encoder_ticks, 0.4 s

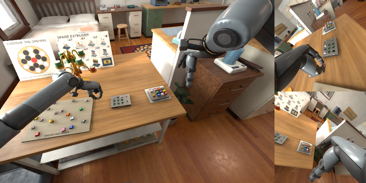R joints 58 70 -24 118 -110 97 -129, 493 -154 1142, 0 0 -100, 100 0 0, 96, tips 17 -13 122, 29 106 123, 6 107 125, -18 107 121. L joints 19 62 -22 105 79 -59 -20, 576 282 880, 1 -4 -100, -69 72 -3, 2, tips 17 -32 123, 24 -57 125, 6 -44 71, -13 -40 64. Torso joints 649. Camera 131 6 1405, 69 5 -72, 7 -100 0
2710,2846,1774,3395,793,3154,580,96,17,-13,122,29,106,123,6,107,125,-18,107,121,2267,2749,1801,3239,2941,1381,1817,2,17,-32,123,24,-57,125,6,-44,71,-13,-40,64,649

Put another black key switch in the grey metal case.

2709,2846,1774,3395,794,3154,580,96,17,-13,122,29,106,124,6,107,125,-18,107,121,2394,2635,1692,3190,2873,1355,1838,0,18,-33,123,24,-55,124,6,-44,71,-13,-40,64,649
